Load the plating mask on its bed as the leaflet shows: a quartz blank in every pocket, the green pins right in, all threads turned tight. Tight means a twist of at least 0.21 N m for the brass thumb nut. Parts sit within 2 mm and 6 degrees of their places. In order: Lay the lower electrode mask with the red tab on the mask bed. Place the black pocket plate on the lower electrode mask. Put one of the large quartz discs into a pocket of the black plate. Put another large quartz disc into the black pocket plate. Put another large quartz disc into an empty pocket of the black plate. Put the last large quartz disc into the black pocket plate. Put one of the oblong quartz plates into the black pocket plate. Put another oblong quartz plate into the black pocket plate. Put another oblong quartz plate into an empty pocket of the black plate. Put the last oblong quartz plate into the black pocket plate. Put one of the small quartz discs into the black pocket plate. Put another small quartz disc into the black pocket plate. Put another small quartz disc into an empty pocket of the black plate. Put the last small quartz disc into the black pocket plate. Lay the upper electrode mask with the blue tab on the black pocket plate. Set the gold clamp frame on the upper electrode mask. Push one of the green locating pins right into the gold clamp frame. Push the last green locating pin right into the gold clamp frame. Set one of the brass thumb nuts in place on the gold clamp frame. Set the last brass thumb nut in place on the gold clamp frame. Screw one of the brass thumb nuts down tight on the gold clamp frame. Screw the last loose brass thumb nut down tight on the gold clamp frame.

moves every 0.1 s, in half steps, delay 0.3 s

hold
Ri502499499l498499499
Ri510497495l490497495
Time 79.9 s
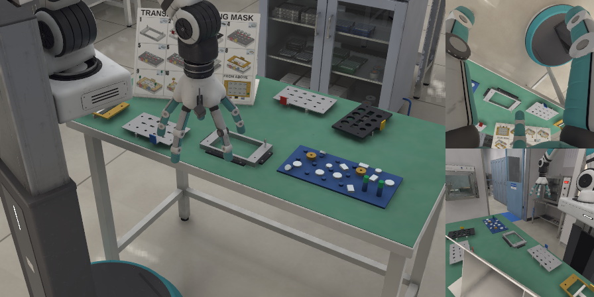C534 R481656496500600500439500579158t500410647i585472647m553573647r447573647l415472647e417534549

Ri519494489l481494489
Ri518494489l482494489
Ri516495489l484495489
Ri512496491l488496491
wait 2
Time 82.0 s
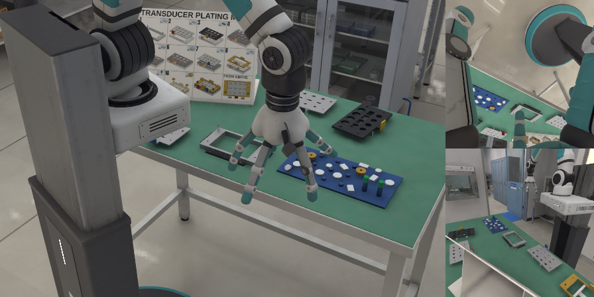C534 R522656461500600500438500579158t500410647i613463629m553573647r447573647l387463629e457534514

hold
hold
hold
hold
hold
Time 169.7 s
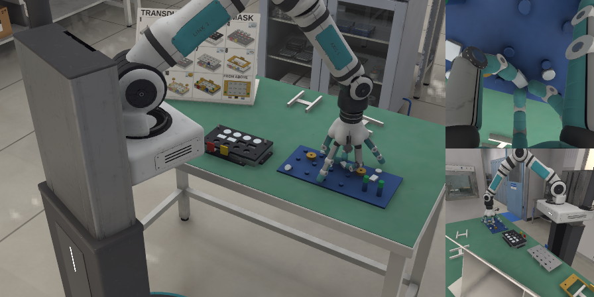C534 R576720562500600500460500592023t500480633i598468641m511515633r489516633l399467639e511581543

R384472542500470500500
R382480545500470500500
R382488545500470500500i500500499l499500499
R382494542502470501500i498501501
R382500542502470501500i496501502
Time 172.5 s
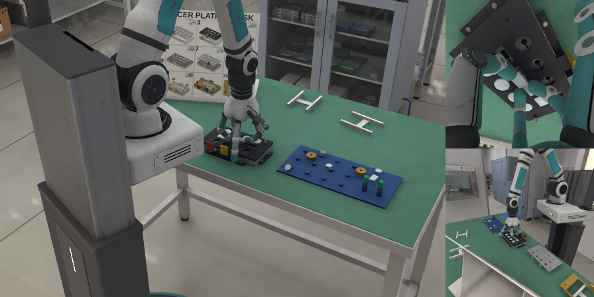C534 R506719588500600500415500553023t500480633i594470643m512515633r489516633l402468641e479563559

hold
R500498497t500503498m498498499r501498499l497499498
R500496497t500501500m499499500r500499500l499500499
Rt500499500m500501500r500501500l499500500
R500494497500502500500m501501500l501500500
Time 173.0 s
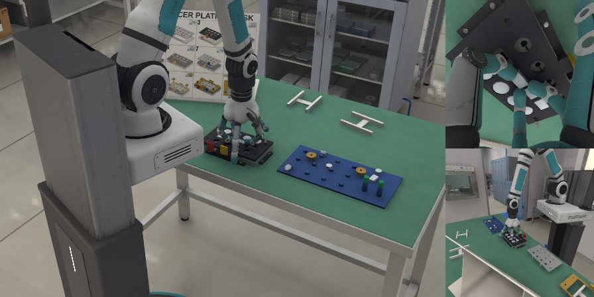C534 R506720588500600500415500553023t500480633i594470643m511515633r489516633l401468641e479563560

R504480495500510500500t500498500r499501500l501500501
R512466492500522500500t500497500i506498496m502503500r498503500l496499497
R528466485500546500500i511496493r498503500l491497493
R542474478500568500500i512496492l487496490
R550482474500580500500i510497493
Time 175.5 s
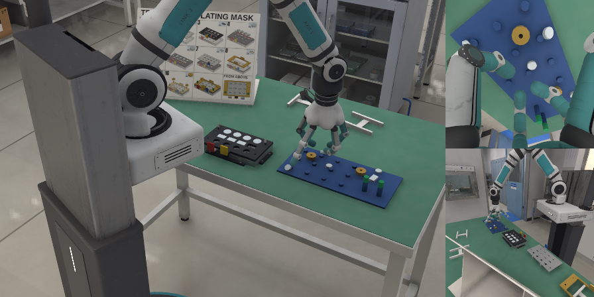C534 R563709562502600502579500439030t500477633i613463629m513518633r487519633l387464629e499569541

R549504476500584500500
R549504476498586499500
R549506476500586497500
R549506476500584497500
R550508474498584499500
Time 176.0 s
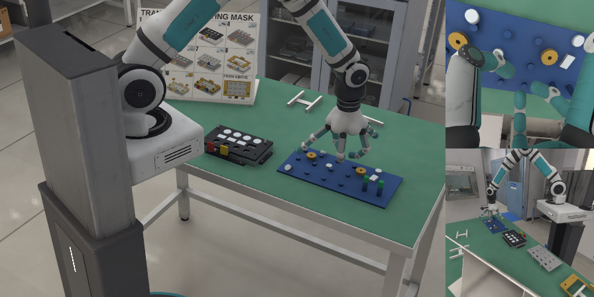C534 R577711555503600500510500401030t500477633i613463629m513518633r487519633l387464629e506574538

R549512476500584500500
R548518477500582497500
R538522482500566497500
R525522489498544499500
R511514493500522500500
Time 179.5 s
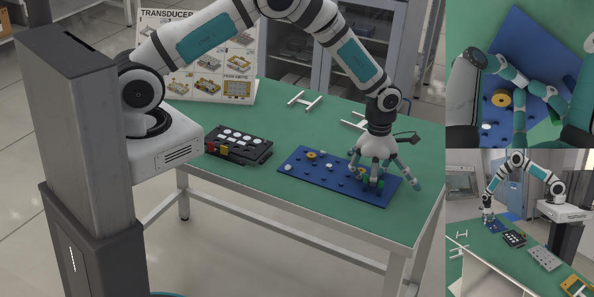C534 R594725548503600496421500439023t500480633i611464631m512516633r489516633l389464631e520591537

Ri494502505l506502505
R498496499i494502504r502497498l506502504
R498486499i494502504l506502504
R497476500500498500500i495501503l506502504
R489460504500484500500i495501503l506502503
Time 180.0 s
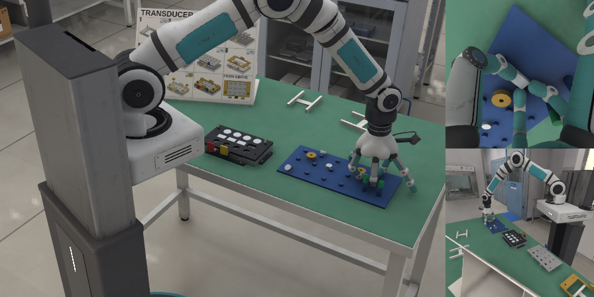C534 R594725548503600496421500439023t500480633i602467638m512516633r489516633l398467638e520591537

R480450509500466500500
R466452513500444500500
R453464518502424501500i498501501l501500501
R449474520502414501500
R449480520500412500500
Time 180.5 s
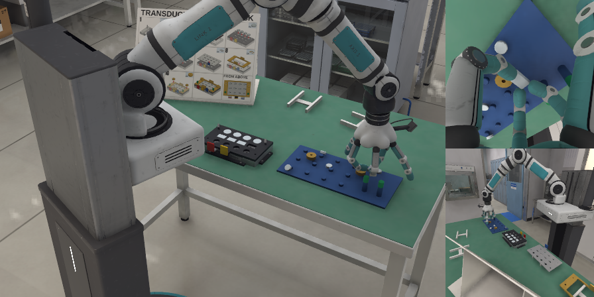C534 R590715550504600497438500421023t500480633i595469642m512516633r489516633l406470642e514583537

R449484520499414502500
R448488522499414502500
R449490520500412503500
R449492520500412503500
R451494521500412500500
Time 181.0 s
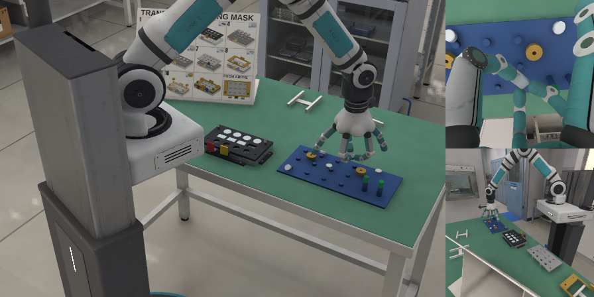C534 R576710556504600500515500401023t500480633i594470643m512516633r488516633l407469643e505573539

R451494521500412500500
R449494520499414502500
R449496520499414502500
R449498520499414502500
R451498521499412502500
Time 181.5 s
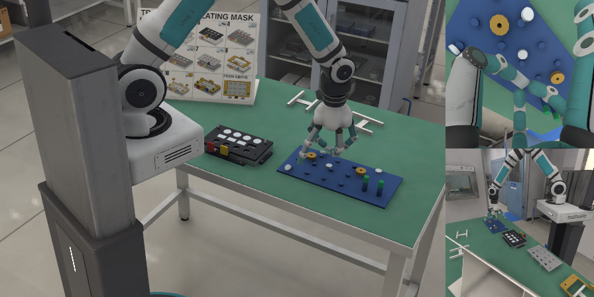C534 R563708562502600502583499445023t500480633i594470643m512516633r488516633l407469643e498568540

R449498520500412500500
R449500520500414500500
R449500520499414502500
R449502520499412502500
R451502521500412500500
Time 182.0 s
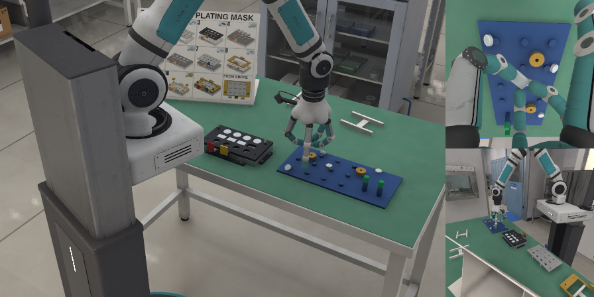C534 R549708568500600502597499524023t500480633i594470643m512516633r488516633l407469643e492564543

R449502520500414500500
R449502520500414500500
R449504520500414500500
R449506520500414500500
R449506520500412500500
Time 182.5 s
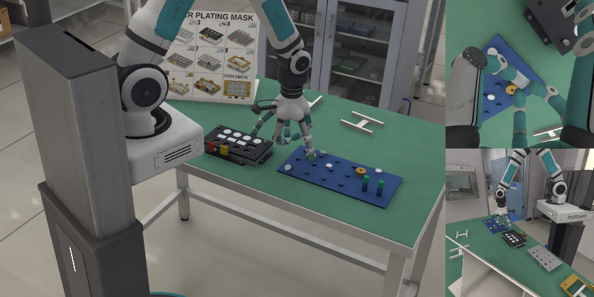C534 R535709574499600501548500588023t500480633i594470643m512516633r488516633l407469643e487562546

R449508520500412500500
R452510520501414498500
R452512520503414500500
R452516520502418501500
R463522513500436500500
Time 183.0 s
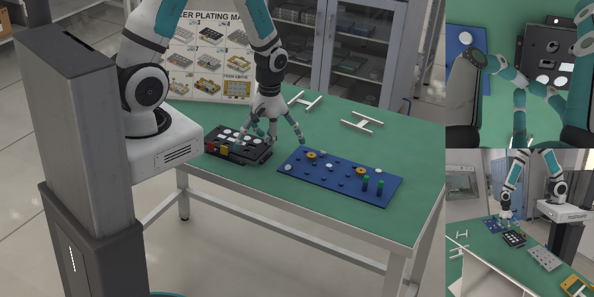C534 R522712580500600500467500595023t500480633i594470643m512516633r488516633l407469643e482560550

R476524506501458498500
R487516503502480501500
hold
R500498497
R500498497501500498500
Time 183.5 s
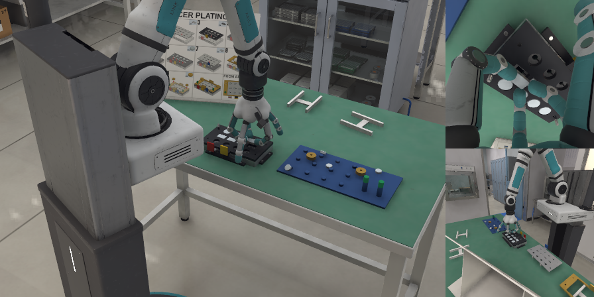C534 R513717584500600500425500566023t500481633i594470643m512516633r488516633l407469643e481562555

R500498497
hold
hold
hold
hold
R501498496
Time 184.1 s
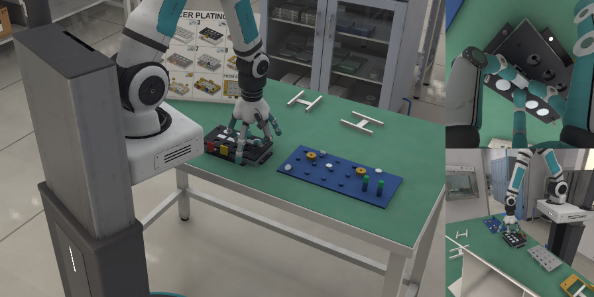C534 R513717584500600500425500566023t500480633i594470643m512516633r488516633l407469643e481562555

hold
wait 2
R500510497
R500518497
R500512497
hold
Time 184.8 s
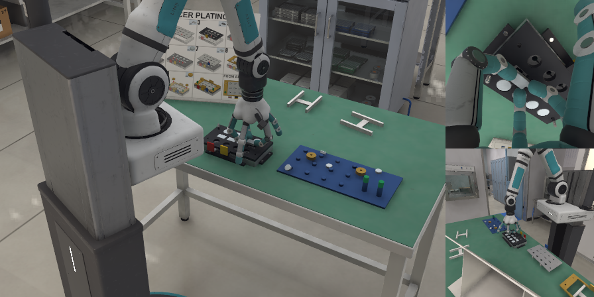C534 R514718584500600500425500566023t500480633i594470643m512516633r488516633l407469643e482563556

hold
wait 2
Rt500502499m499498499r502499499
R500498497t500500501m500499500r500499500
R500496497t500499500m500501500r500501500
R501492496500498500500m501501500r499501500
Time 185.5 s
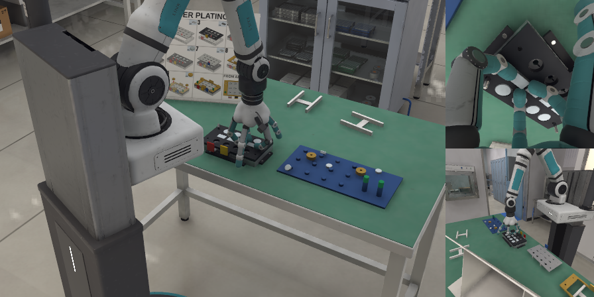C534 R514720584500600500425500566023t500480633i594470643m512516633r489516633l407469643e483564557

R507480495t500498499m501502500r499502500
R519466490500496500500t500497500i509497494m502503500r498503500l491497494
R552464478500490500500t500497500i513496491l487496492
R586470465500486500500i513496491l487496491
R606480458500482500500i509497493l489497491
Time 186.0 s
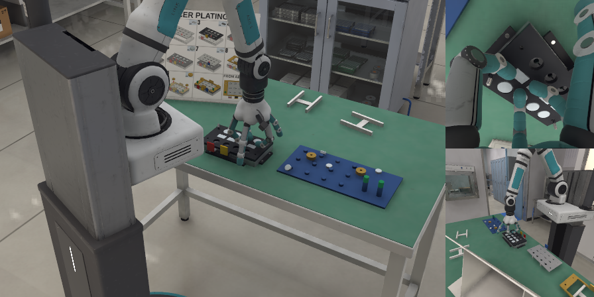C534 R516716583500600500424500565027t500478633i595469642m513517633r487517633l405469642e481562554

R614490454500480500500i507498495l495499496
R614498454498480499500i505498496
R614504454498480499500
R610514456498480499500l496498496
R600524458500482497500
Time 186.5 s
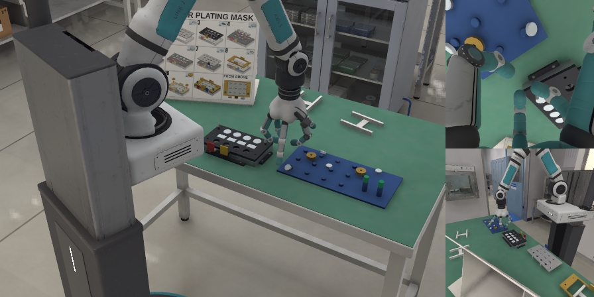C534 R543712572499600500414499551031t500476633i612464630m514519633r486519633l391465633e492565546

R571530471500486497500
R543530483501492498500r500500499l497499497
R518520491
Ri500500499
R497498500498500499500
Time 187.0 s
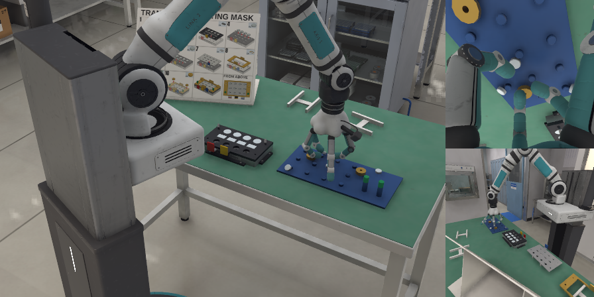C534 R566718563499600500407499538031t500476633i612463630m514519633r486519633l389464631e506576543

Ri501500499
hold
Ri502499498
Ri504499496
R497498500i503499497
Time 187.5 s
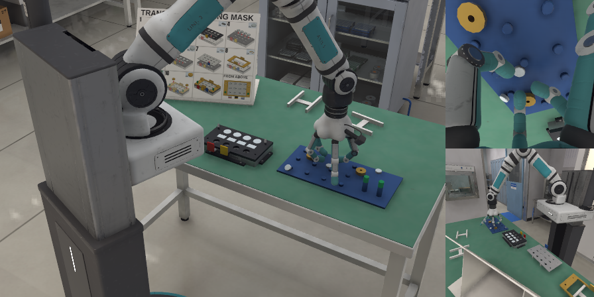C534 R567719563500600500407500538031t500476633i610464632m514519633r486519632l388464630e507576544

hold
Ri503499497
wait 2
R498506499t500504499i502500498m498497499r502497500l499500499
R498512499t500503498i501500499m498498498r501498499
R498514499t500509495i499500501m495493495r505494496l501500501
R500514500t500502500i502499498m499498500r501499500l498499498
R498516499t500502499i502499498m498498499r502497499l499500499
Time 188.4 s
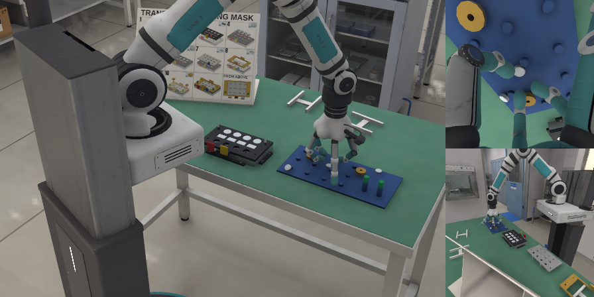C534 R567720563500600500407500538028t500478632i611464631m513518633r487518632l389464631e508577544

R498516499t500507496i499500501m496494496r505493496l501501501
Rt500499501i502499498m500500501r500500501l499500499
Rt500503499i500500499m498497499r501498499l500500499
Rt500495505i503499497m503504504r497504504l496499496
Rt500496503
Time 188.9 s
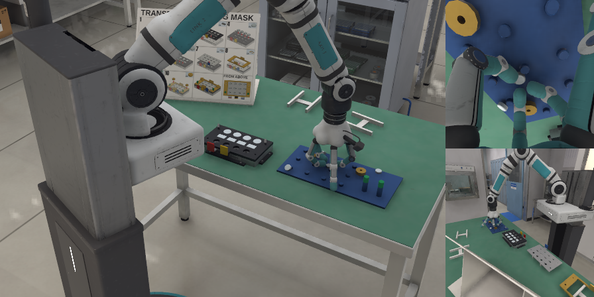C534 R567725563500600500407500538013t500486628i610464632m509512629r492512629l391465632e510580545

Rt500498502i503499497m501501502r499501502
Rt500504501m498497501r502497501
Rr503496500
Rt500505500m497496500r503496500
Rt500505500m497496500r503496500
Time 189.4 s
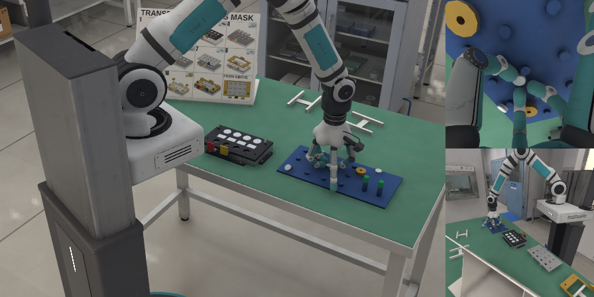C534 R567725563500600500407500538020t500482632i611464631m510514632r490514633l391465632e510580545

Rt500501499m499499499r501499499
Rt500503497i501500499m498497497r502497497l498499498
R498502499t500504496i498501502m498497496r502497496l502500502
Ri496502504l504501503
Ri495502504l505501504
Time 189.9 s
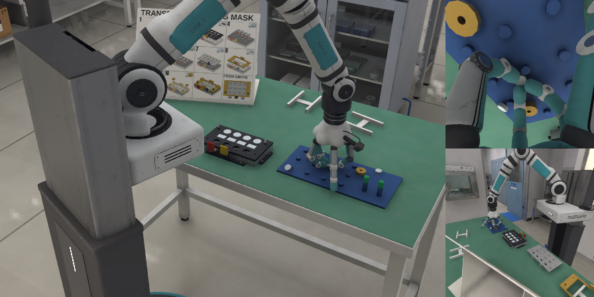C534 R567724563500600500407500538012t500486634i610464632m508512634r492511634l390465632e509579545

Rl504501503
Ri497501503l505502504
Ri496501503
R498498499
R500492500i499500501
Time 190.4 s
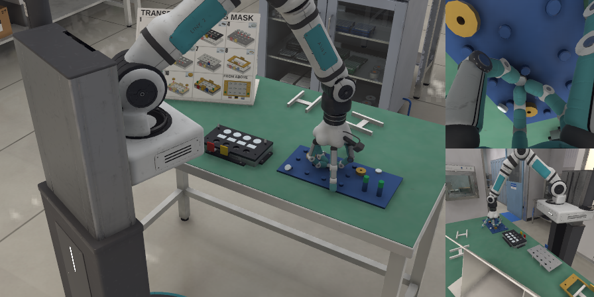C534 R567725563500600500407500538012t500486633i604467637m509512633r492512633l396466637e510580545

R499486502
R499482502
R496478502
R486466504
R468456510
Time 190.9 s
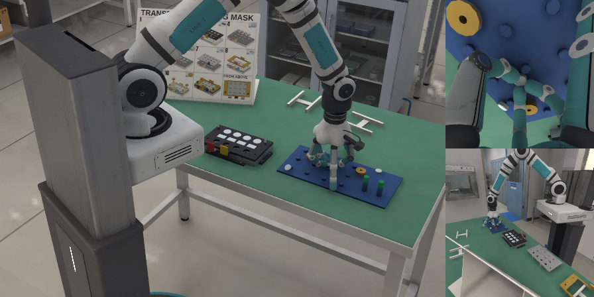C534 R567723564500600500407500538012t500486633i601467639m509512633r492511633l399467639e508578544

R436456520
R408464530
R391472537
R387480539
R387488539
